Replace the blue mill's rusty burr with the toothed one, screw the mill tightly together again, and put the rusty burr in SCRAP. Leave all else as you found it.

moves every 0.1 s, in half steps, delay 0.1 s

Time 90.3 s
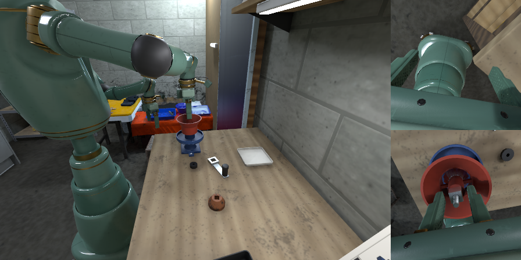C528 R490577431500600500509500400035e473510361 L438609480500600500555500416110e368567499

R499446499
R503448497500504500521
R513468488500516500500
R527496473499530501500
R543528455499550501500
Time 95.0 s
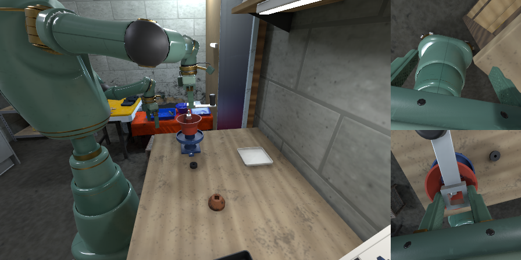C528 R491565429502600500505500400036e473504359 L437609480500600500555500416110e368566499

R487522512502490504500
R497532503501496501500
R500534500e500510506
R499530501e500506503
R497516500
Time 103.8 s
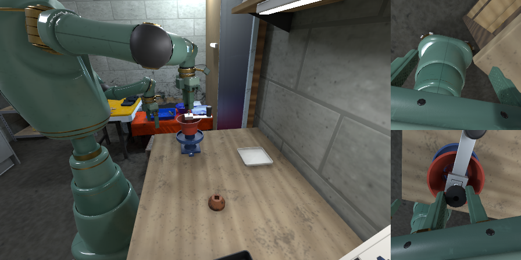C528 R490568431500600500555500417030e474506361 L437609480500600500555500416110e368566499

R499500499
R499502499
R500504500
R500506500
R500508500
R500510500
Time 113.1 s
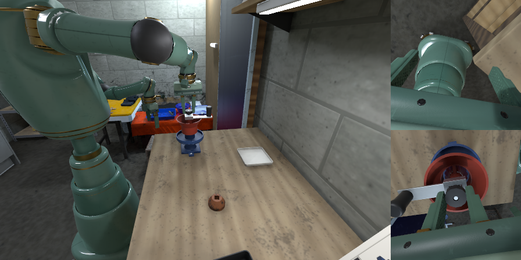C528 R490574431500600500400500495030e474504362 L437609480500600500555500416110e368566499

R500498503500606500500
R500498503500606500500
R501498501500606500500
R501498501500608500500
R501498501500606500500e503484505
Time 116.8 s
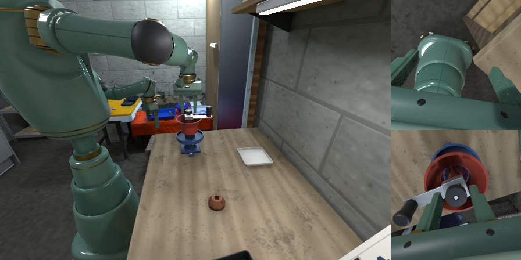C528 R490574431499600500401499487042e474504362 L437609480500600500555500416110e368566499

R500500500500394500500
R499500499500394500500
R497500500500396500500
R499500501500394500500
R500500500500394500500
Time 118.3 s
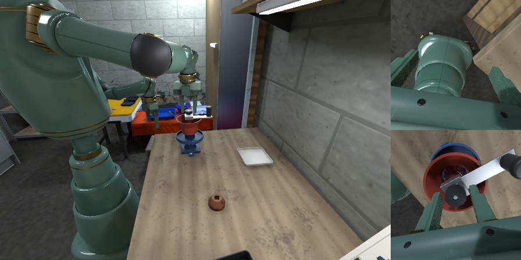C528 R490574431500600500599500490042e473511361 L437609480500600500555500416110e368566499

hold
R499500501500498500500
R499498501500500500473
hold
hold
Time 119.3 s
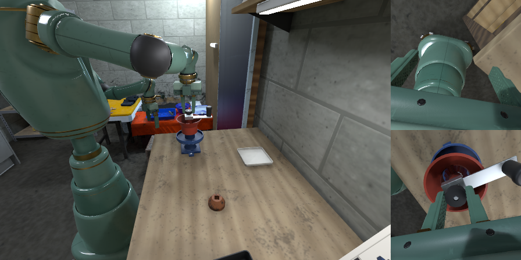C528 R490574431499600500598501482030e473511361 L437609480500600500555500416110e368566499

R500500500499606499500
R500500500501606499500
R500500500500606497500e503486500
R500500500499606499500
R500500500499606499500
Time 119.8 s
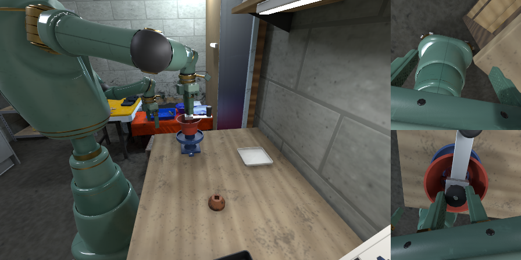C528 R490574431499600500537500407030e473508361 L437609480500600500555500416110e368566499

R500500500499606499500
R500500500499606499500
R499500501499606499500
R499500501499606499500
R499500501499606499500
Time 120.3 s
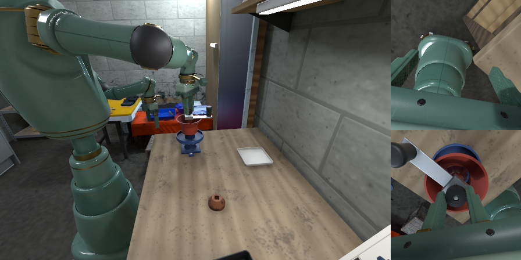C528 R490574431500600500433500426030e474506361 L437609480500600500555500416110e368566499

R499500501500606500500
R499500501500606500500e503488503
R500500503500606500500
R500500503500606500500
R500500503500606500500
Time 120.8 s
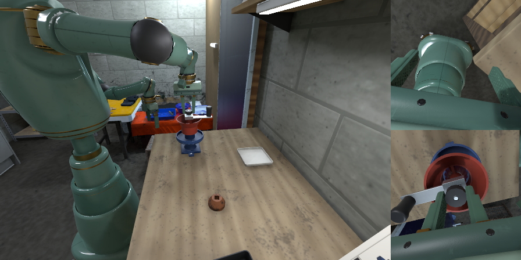C528 R490574431500600500400500507030e474504362 L437609480500600500555500416110e368566499

R500500503500606500500
R500500503500606500500
R501500501500606500500
R501500501500606500500e503486505
R501500501500606500500
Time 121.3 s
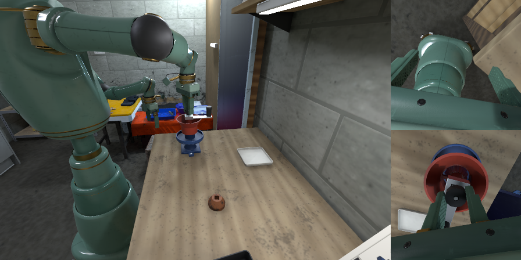C528 R489574431500600500461500592030e475501362 L437609480500600500555500416110e368566499

R501500501500606500500
R501500501500606500500
R501500501500594500500
R501500501500556500500
R501498501500518500500
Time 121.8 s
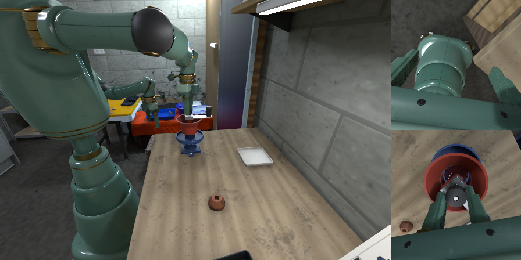C528 R489574431499600500543500590030e475499363 L437609480500600500555500416110e368566499

hold
hold
R503498500500500500512
hold
hold
hold
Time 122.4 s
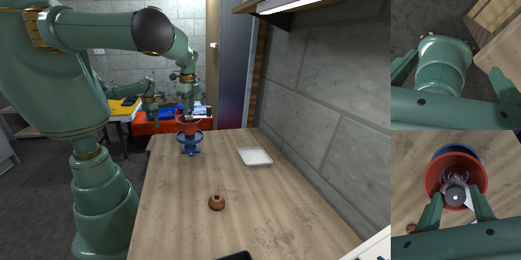C528 R490574431499600500545500589042e475499363 L438609480500600500555500416110e368566499

R497500500500490500500
R497500500500450500500
R500500500500412500500
R500500500500396500500
R499500499500394500500
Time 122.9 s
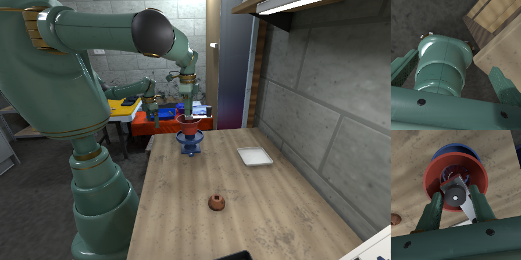C528 R490574431500600500501500600042e475501363 L437609480500600500555500416110e368566499

R499498499500394500500
R500498500500394500500
R499500501500394500500e500502500
R500500500500394500500
R500498500500394500500
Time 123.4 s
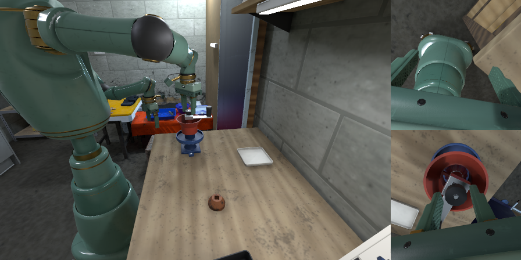C528 R490574431500600500422500563042e475502362 L437609480500600500555500416110e368566499

R499498499500394500500
R499500499500394500500
R500500500500394500500
R500500500500394500500
R497500500500394500500
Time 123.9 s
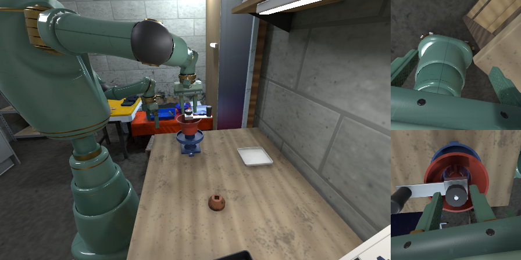C528 R490574431500600500409500458042e474505362 L437609480500600500555500416110e368566499

R499498501500394500500
R500498500500394500500
R500500500500394500500
R499500499500394500500
R500500500500396500500e500502500
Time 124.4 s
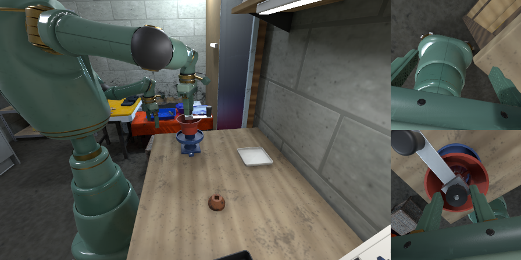C528 R490574431499600500487499401042e474508361 L437609480500600500555500416110e368566499

R499500499500394500500
R500498500500394500500
R500498500500394500500
R500500500500394500500
R497500500501394501500
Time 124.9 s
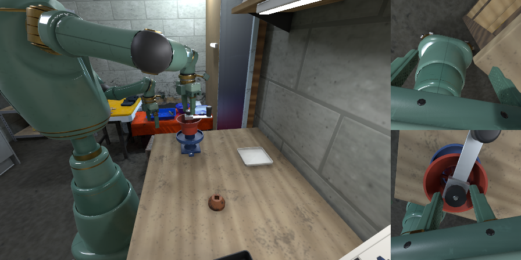C528 R490574431500600499577500436042e473510361 L437609480500600500555500416110e368567499

R497500500501394501500
R500498500500404500500
R500498500500444500500
R500500500500482500500
hold
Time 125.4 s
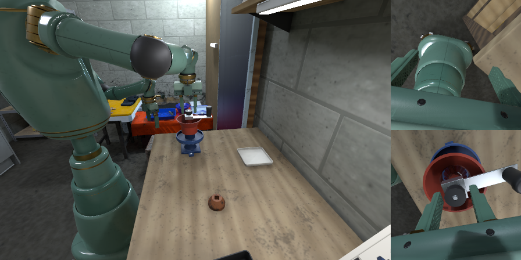C528 R490574431500600500600500506042e473512361 L437609480500600500555500416110e368567499

R499500499500500500473
hold
R500498500
hold
R500498500500512500500
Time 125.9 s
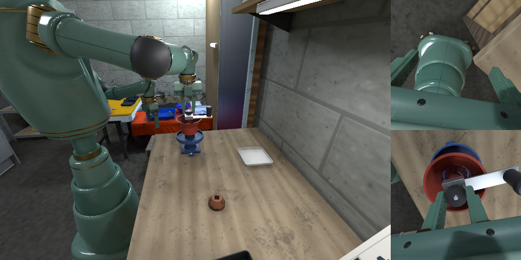C528 R490574431499600500600501507030e473512361 L437609480500600500555500416110e368567499

R500498500500550500500
R500498500499588499500
R500498500499604499500
R500498500499604499500e503486500
R500498500499606499500
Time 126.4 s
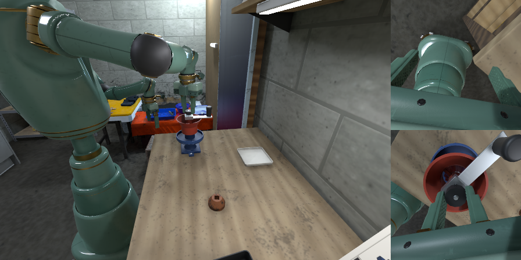C528 R490574431499600500577500437030e473510361 L437609480500600500555500416110e368567499

R500498500499606499500
R500498500499606499500
R500498500499606499500
R500498500499606499500
R500498500499606499500
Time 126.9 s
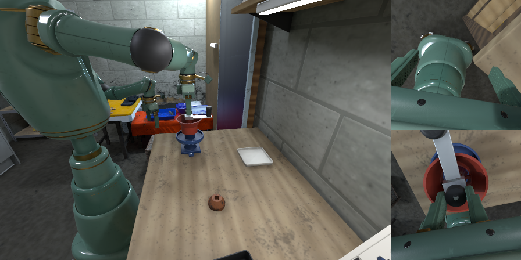C528 R490574431499600500497500400030e473508361 L437609480500600500555500416110e368566499

R500498500499604499500
R500498500499606499500e504484504
R500498500499606499500
R500498500499606499500
R500498500500606500500
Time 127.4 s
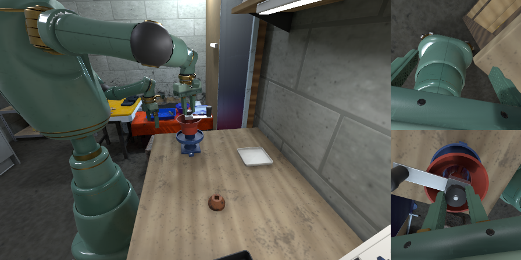C528 R490574431500600500409500458030e474505361 L437609480500600500555500416110e368567499

R501498501500606500500
R501498501500606500500
R501498501500606500500
R501498501500606500500
R501498501500606500500
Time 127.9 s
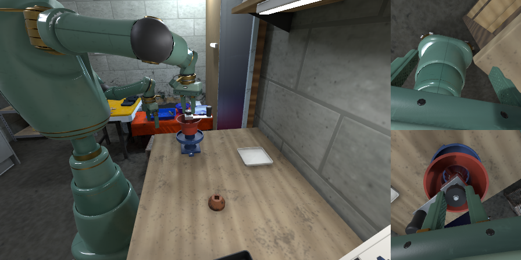C528 R490574431500600500416500554030e474503362 L437609480500600500555500416110e368567499

R501498501500606500500
R501498501500606500500e503486505
R501498501500606500500
R501498501500606500500
R501498501500608500500
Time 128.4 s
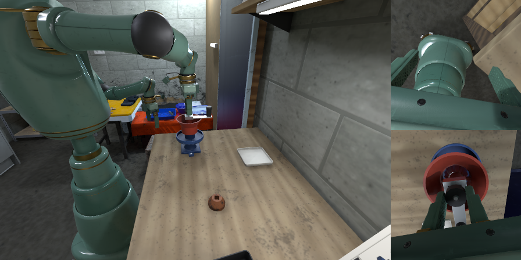C528 R490574431500600500500500600030e475500363 L437609480500600500555500416110e368567499

R501498501500596500500
R501498501500558500500
hold
hold
R500500500500500500500
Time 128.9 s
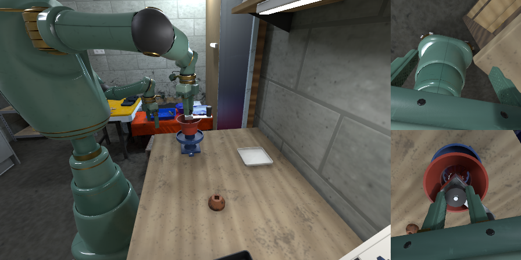C528 R490575431500600500545500589030e475499363 L437609480500600500555500416110e368567499

hold
hold
hold
hold
R500500500500500500500
hold
hold
hold
R500500500500500500512
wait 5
R497498500500486500500
R499498501500446500500
